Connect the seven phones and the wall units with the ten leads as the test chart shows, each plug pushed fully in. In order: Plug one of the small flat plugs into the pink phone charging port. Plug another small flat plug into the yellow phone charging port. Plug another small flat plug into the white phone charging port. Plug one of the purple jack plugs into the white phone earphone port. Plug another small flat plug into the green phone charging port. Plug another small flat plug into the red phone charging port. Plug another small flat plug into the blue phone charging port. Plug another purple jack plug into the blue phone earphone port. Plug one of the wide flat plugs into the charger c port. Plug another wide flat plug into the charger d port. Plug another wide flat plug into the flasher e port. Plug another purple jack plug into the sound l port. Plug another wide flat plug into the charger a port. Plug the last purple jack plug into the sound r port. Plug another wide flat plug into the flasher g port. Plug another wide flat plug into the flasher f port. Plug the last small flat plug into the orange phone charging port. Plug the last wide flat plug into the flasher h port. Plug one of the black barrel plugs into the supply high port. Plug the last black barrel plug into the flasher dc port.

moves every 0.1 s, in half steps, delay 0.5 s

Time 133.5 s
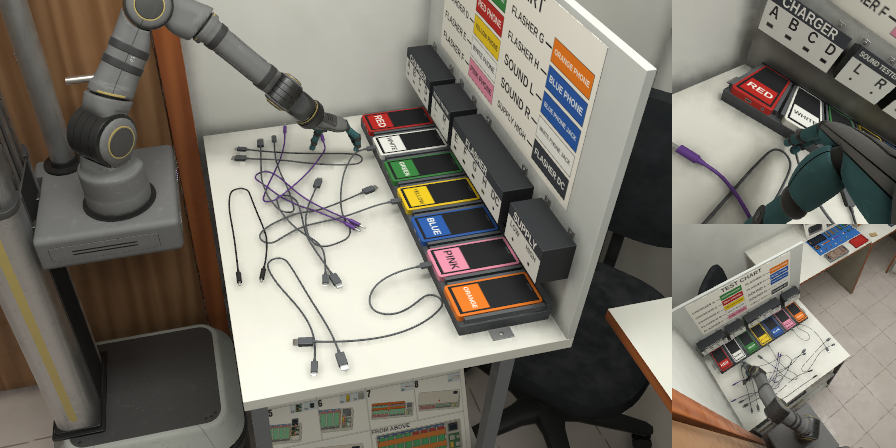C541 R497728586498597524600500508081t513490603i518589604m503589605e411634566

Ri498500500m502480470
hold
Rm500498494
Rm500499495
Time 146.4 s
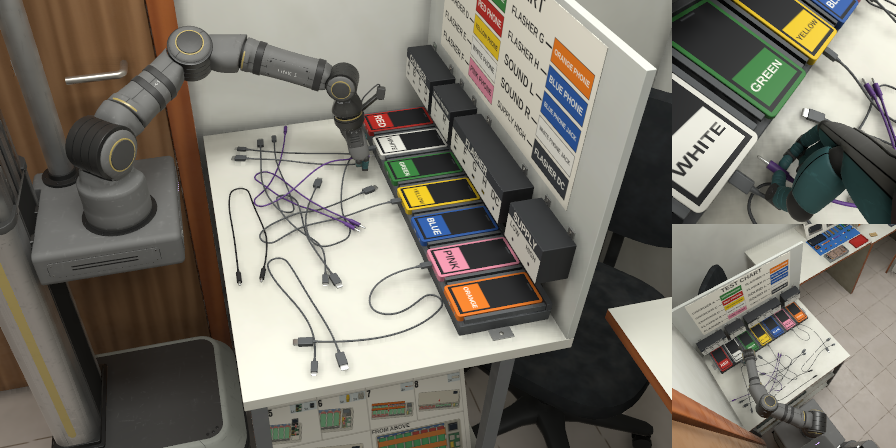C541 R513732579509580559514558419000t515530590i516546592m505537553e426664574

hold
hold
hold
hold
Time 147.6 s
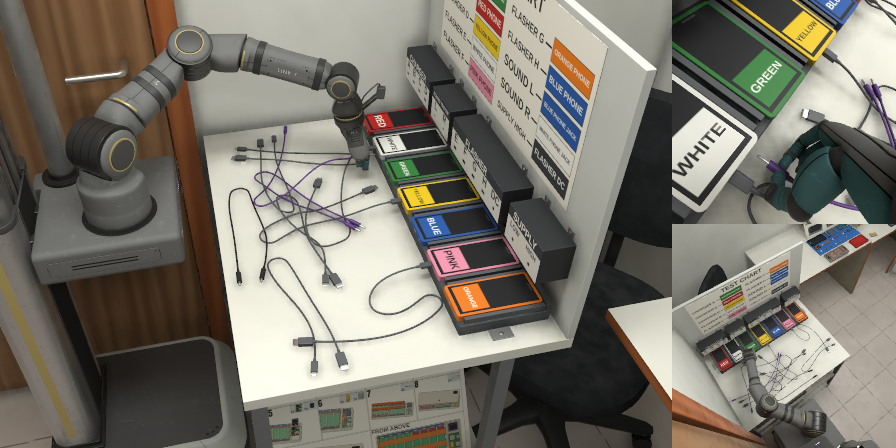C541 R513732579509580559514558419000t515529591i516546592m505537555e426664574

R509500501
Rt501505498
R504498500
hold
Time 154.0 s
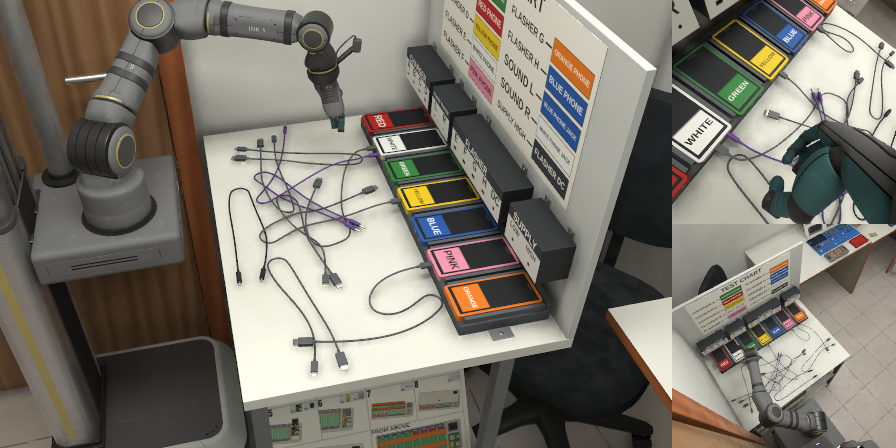C541 R500703576509581558513557419009t514524590i515555591m505536562e411648574

B500474500
B500469500
B500475500
hold
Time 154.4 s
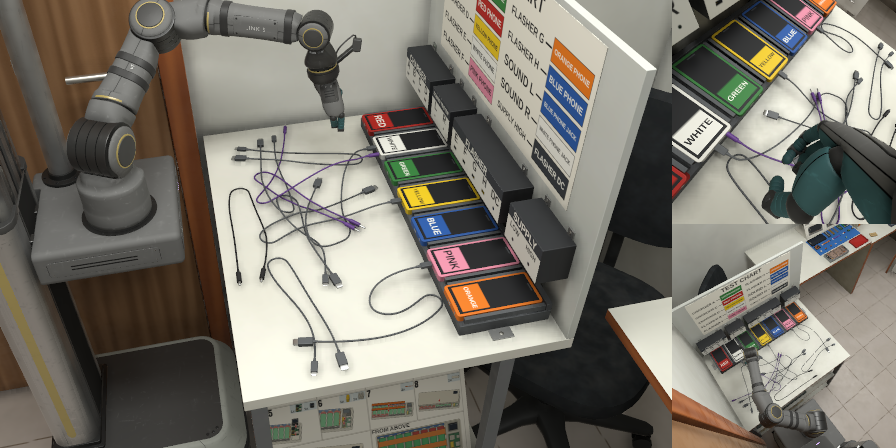C541 R500703576508581558513557419009t514524590i515555591m505536562e411648574

hold
hold
hold
hold
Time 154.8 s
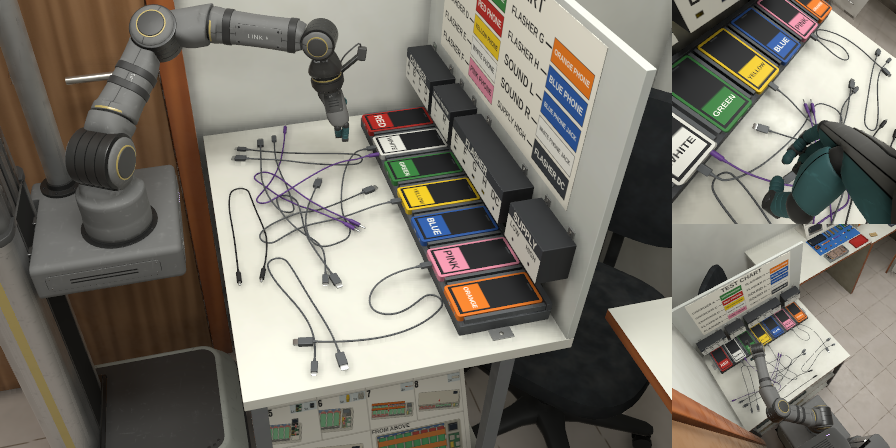C541 R502703565508581559512557419009t514524590i515555591m505536562e414648565

hold
hold
R493502505495488498500t500498500i500502500
R484506513491474495500
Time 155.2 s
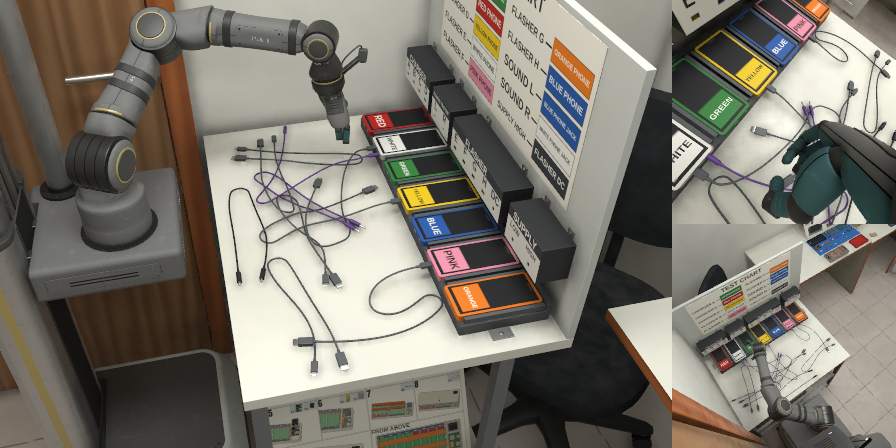C541 R502703565508581558513557419009t514524590i515555591m505536562e414648562

R472510525485458491500
R460512534482448488500
R453510542481442486500
R446508547480440485500
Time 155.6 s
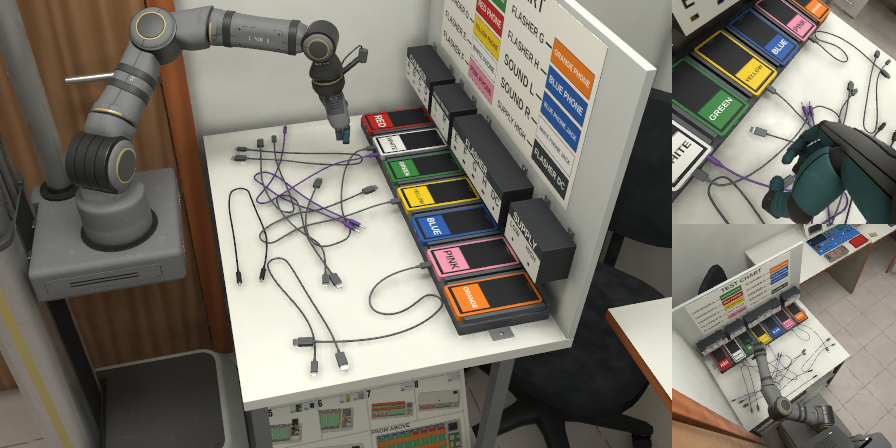C541 R502703564508581558513557419009t514524590i515555591m505536562e414648562

R443508549481440482500e420490506
R439508550485440480500e418488501
R437510551487440480500
R437512551489440479500
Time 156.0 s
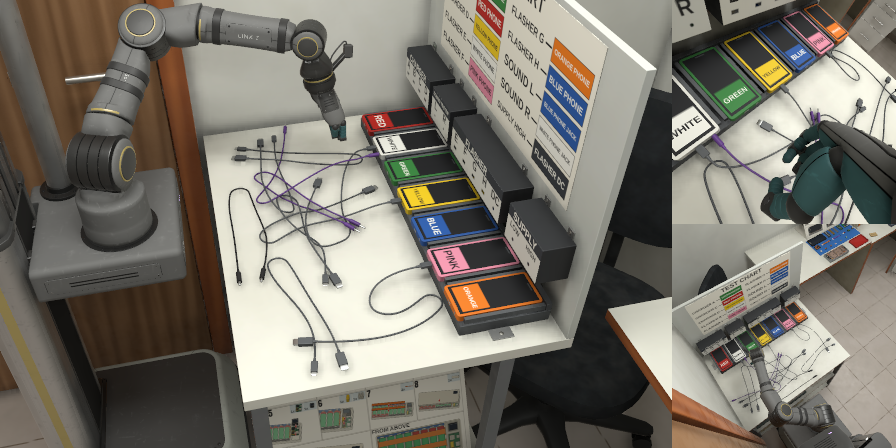C541 R497705569499586552536548420012t514522590i515557591m505536562e408647564

R437516551490440476500
R439518550493442475500
R440524548496442476500
R442530547498440475500
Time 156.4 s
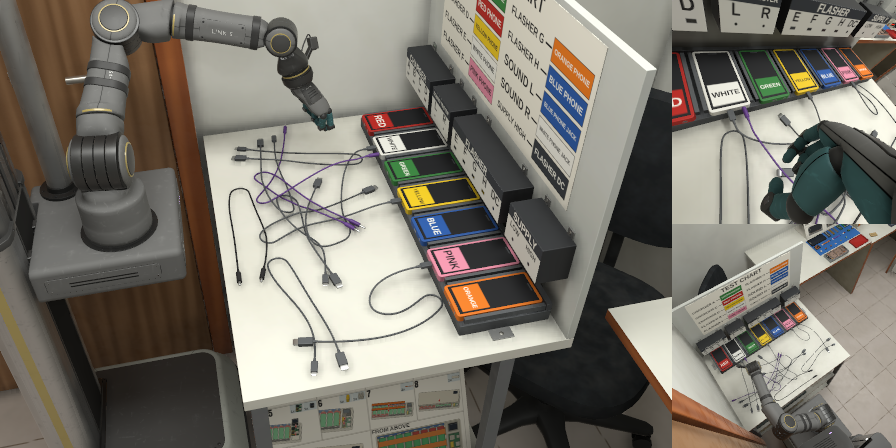C541 R487707578492591540568535435012t514522590i515557591m505536562e395645565

R446538543501440476500
R451546538503442477500
R456566534503452481500
R461582530504464485500
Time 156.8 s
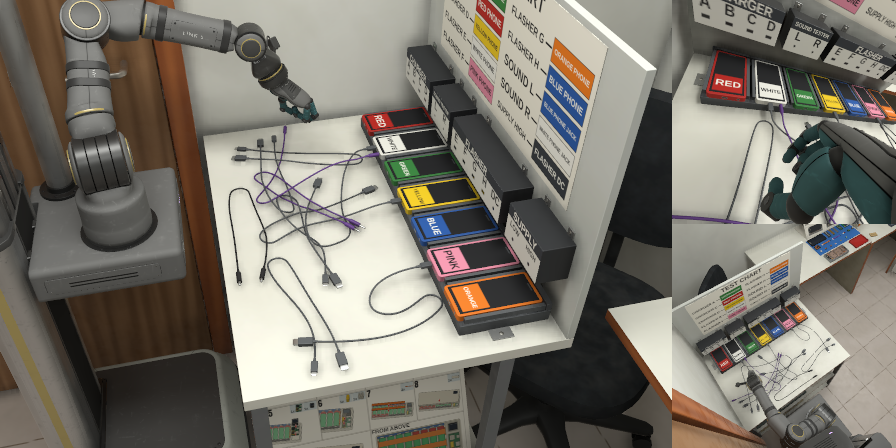C541 R474710588493595531592518466012t514522590i515557591m505536562e379640560

R472586521502478490500
R483572512
R493546505
hold
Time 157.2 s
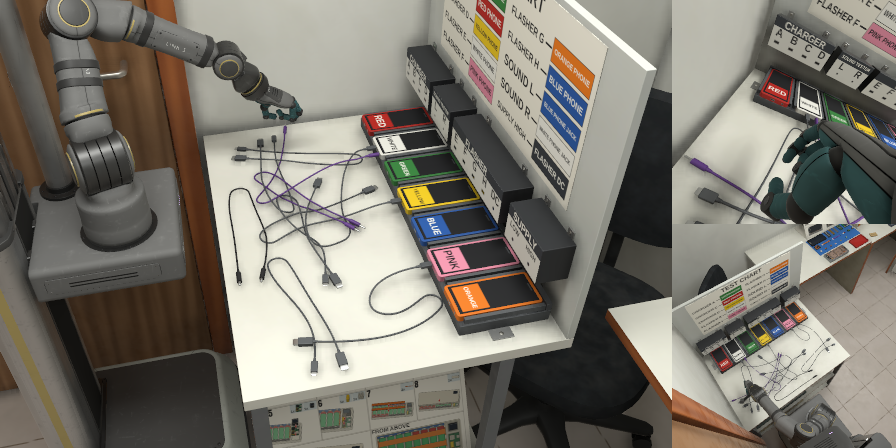C541 R465719595496595530600505500012t514522590i515557591m505536562e380633550

R500506500
hold
hold
R501502517
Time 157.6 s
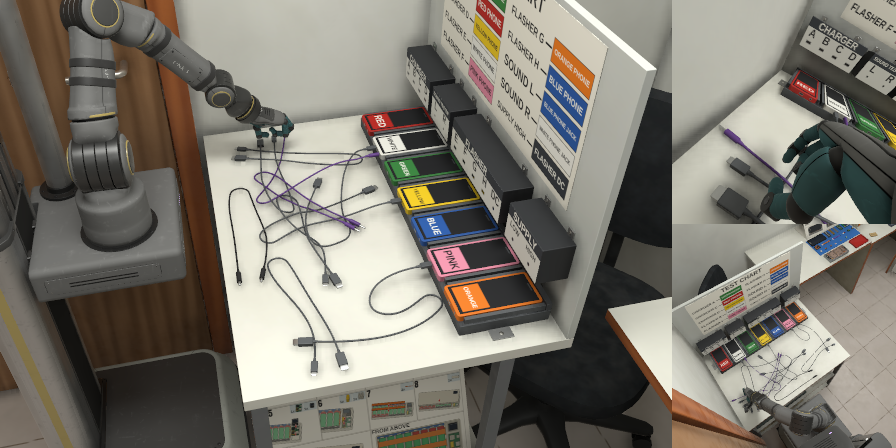C541 R461731598497595530600500510012t514522590i515557591m505536562e391631548

R500506535t500503499i500497499m500500499
R497514549502502499500t500501500i500499500m499500500
R497520549t500504499i500496499m500500499
R497524538t500500501i500500501m500500501
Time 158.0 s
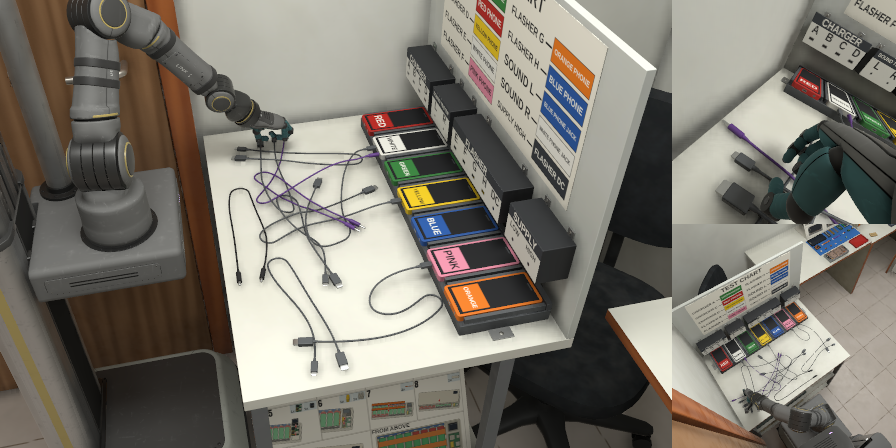C541 R461733598497595530600500510012t514522590i515557591m505536562e394631549

R499526524501502502500
R500522511
R502516504t500499500
R500510500
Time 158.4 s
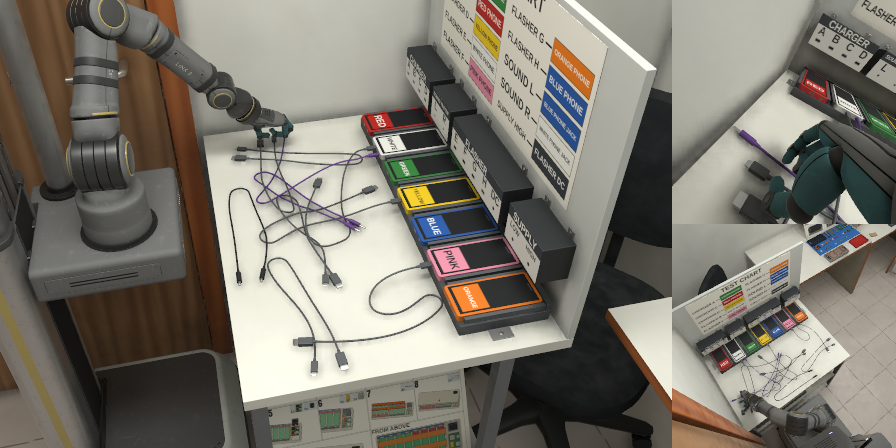C541 R461734604497595530600500509010t514524590i515555591m505536562e392634553

hold
hold
hold
Rt498499500i499501500
